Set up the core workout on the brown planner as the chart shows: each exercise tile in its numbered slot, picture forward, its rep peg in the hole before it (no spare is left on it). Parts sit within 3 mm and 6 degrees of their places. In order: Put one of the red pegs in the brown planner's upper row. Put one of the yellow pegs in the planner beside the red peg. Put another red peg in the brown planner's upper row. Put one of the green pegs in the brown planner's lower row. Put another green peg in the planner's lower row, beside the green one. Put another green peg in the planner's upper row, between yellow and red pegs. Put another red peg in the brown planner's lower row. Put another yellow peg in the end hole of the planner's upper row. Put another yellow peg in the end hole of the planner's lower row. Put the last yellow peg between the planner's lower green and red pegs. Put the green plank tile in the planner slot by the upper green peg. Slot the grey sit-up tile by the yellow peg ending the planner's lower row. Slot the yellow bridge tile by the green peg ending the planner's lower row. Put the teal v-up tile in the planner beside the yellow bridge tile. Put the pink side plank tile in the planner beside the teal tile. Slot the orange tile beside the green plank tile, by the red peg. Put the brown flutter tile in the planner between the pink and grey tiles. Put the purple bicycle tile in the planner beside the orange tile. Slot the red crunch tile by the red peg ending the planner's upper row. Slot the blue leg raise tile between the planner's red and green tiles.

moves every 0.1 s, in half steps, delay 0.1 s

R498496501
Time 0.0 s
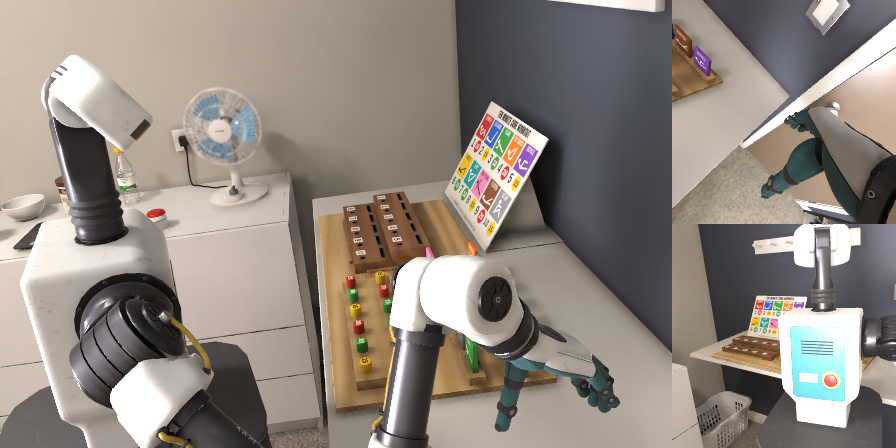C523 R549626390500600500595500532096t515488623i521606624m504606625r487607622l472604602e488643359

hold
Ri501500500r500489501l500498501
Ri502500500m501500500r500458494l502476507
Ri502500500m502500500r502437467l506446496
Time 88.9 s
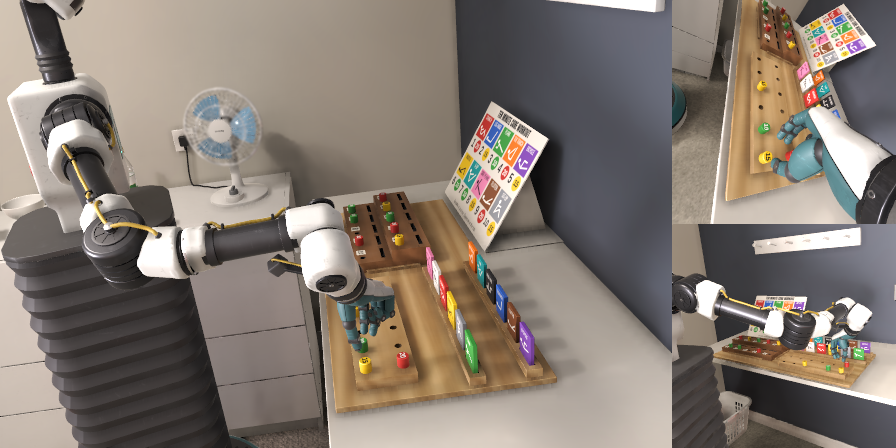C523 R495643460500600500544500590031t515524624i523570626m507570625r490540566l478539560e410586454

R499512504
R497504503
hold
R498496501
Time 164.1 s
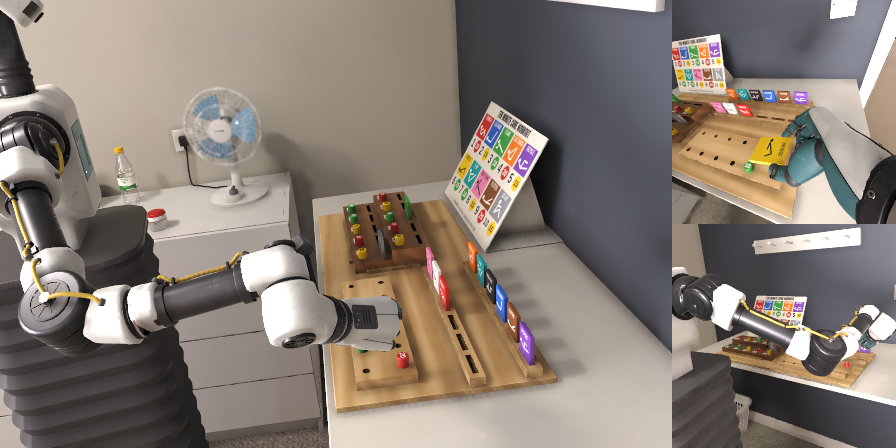C523 R500630449495571571600500506030t515516624i515576625m506545563r490543556l478542551e397595424

B500500511
B500500523
B500500537
B500500549
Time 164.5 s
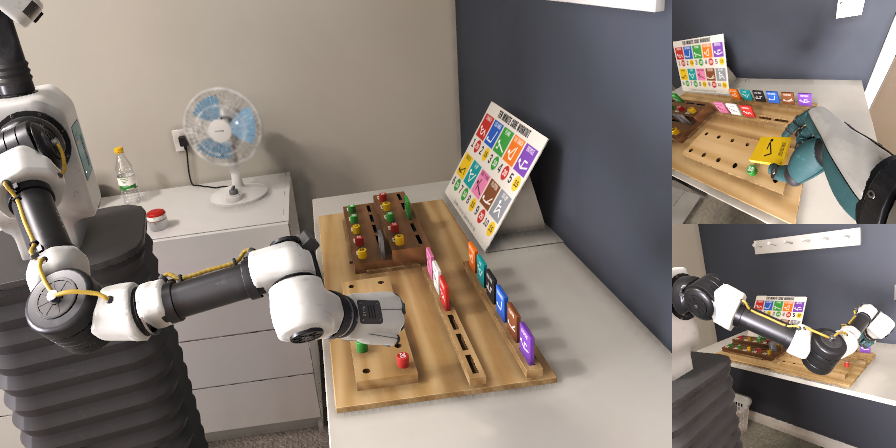C523 R502630454493570571600500510030t516516624i515576625m506545563r490543556l478542551e401595426

B500500559
B500500567
B500500575
B500500579
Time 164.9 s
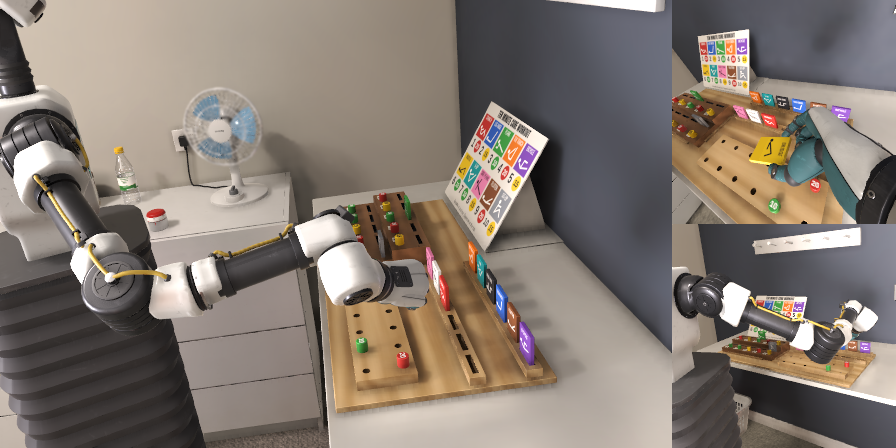C523 R511630475484570569597500523030t516516624i515576625m506545563r490543556l478542551e417595436

B500500581
B500500582
B500500578
R498496501 B500500574
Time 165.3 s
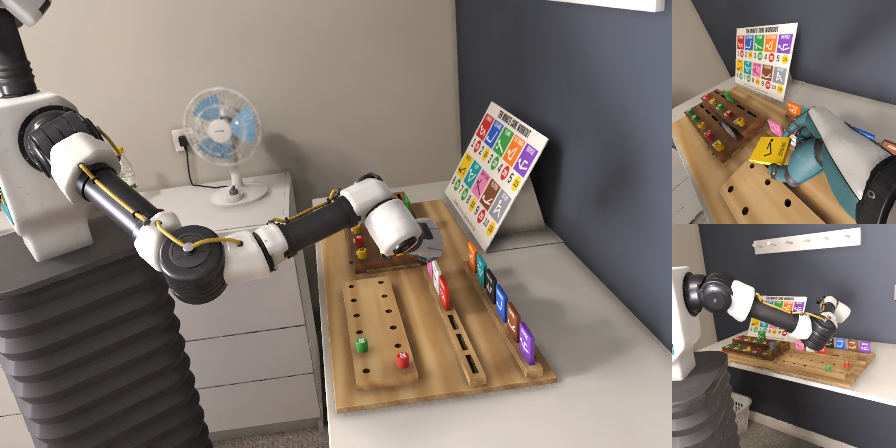C523 R520630518467571563588500547030t516516624i515576625m506545563r490543556l478542551e437595454

B500500568
B500500561
B500500550
B500500538
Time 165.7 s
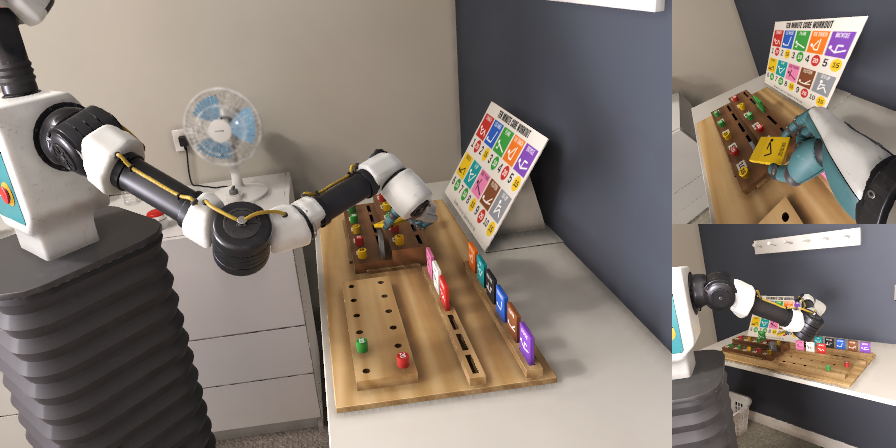C523 R520630552455571555577500563030t516516624i515576625m506545563r490543556l478542551e451595473

B500500525
B500500512
hold
hold
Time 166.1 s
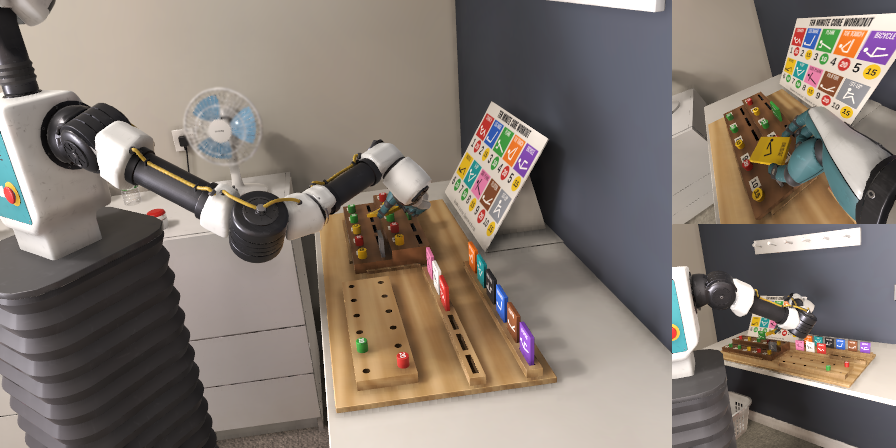C523 R517630566451571551572500569030t516516624i515576625m506545563r490543556l478542551e455595481

hold
Rt500512498
hold
hold
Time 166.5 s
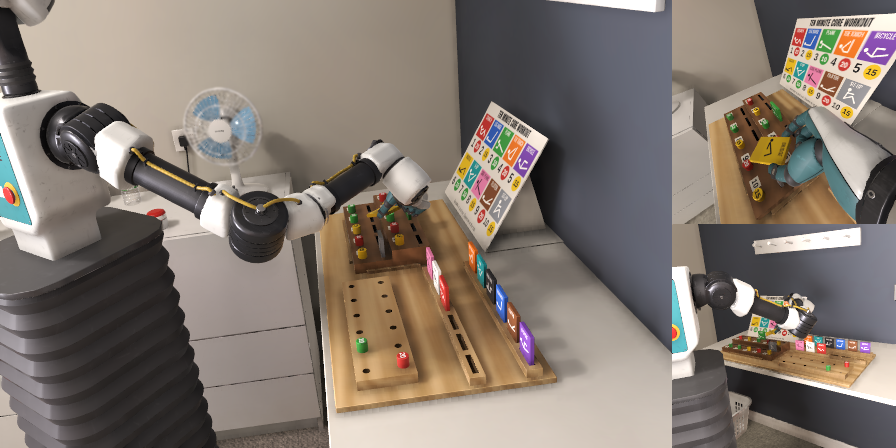C523 R517630566451571551572500569030t515516624i515576625m506545563r490543556l478542551e455595481

R494496513497496495500
R490494526495494488500
R488494544493488479500
R486494556491484473500
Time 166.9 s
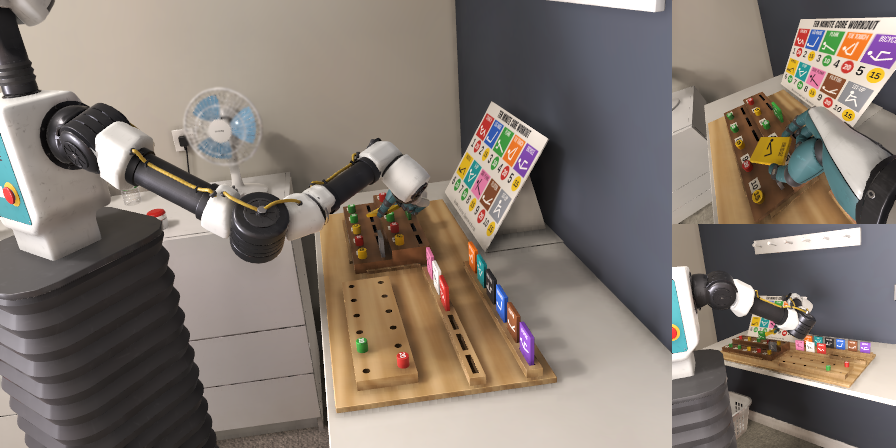C523 R517630568452573549570499571030t515516624i515576625m506545563r490543556l478542551e455597483

R483492566490482470500
R483494568488482468500
R483494568488482468500
R481494567488482468500
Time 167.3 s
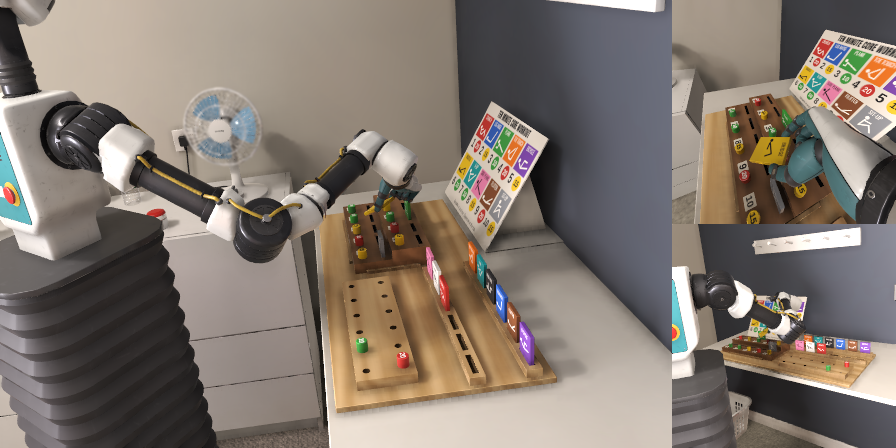C523 R515630580463585538561491579030t515516624i515576625m506545563r490543556l478542551e454603496

R482494565488482468500
R481494567488482468500
R481494567488482468500
R481494567488482468500
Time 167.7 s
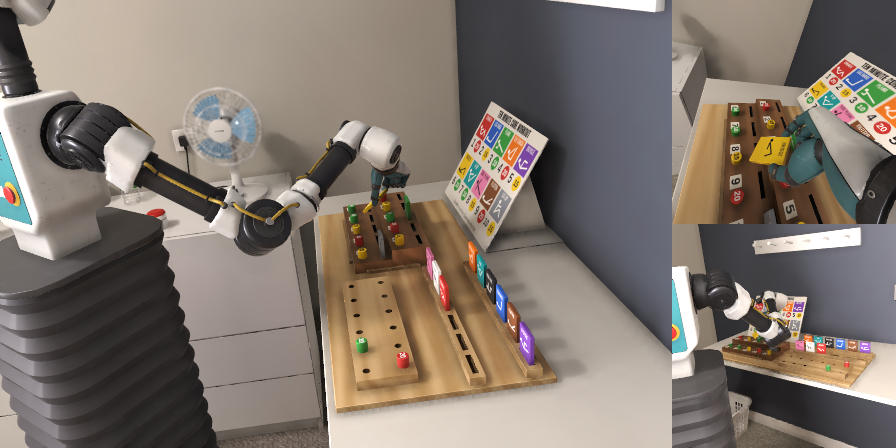C523 R513630593479594527547485587030t515516624i515576625m506545563r490543556l478542551e451609512

R482496565488482468500
R481496567488482468500
R482496565488482468500
R481494567488482468500
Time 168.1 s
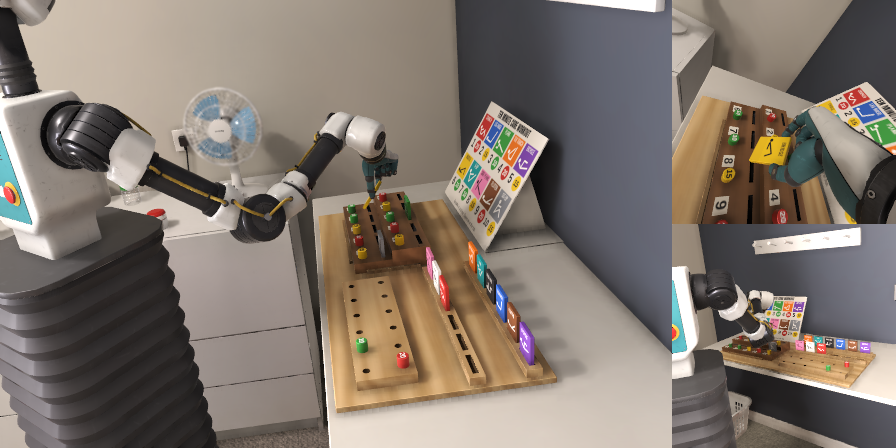C523 R510630606497598518532484593030t515516624i515576625m506545563r490543556l478542551e445610529

R482496565488482468500
R479496567488482468500
R480498565488482468500
R482496565488482468500
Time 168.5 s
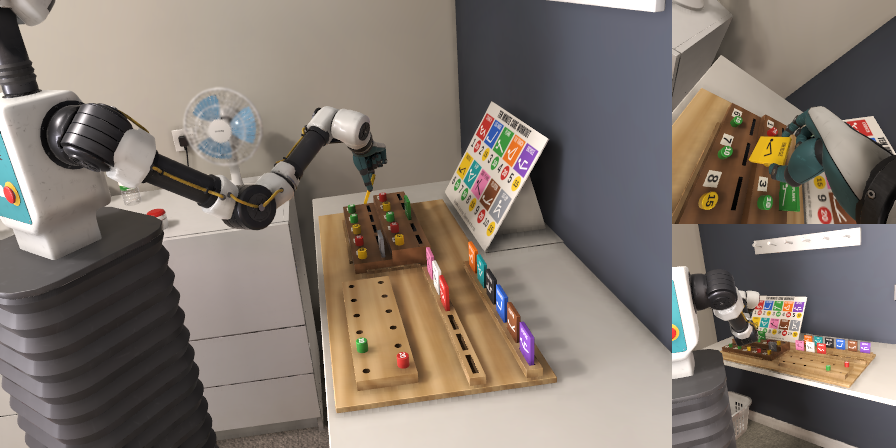C523 R508630620517598510516487598030t515516624i515576625m506545563r490543556l478542551e439609544

R482498565488482468500
R482498564488482468500
R482502555490482470500
R483508547491484473500
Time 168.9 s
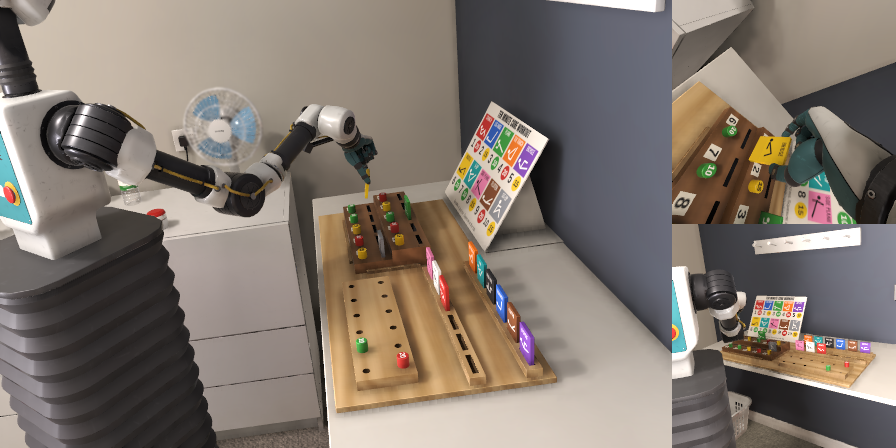C523 R506630633537593505501494600030t515516624i515576625m506545563r490543556l478542551e432605556

R489524532495490482500
R493538517
R496538505
R496528501
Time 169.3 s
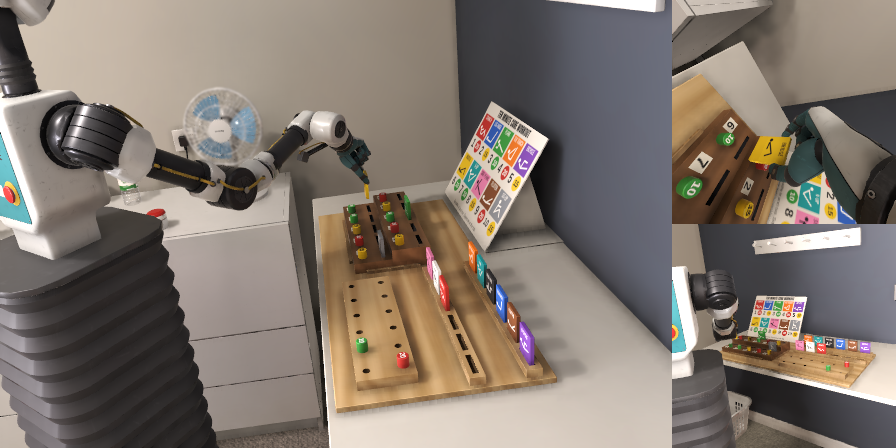C523 R504635640549587505493499600030t515516624i515576625m506545563r490543556l478542551e428603561

R496514499
R496502499
hold
hold
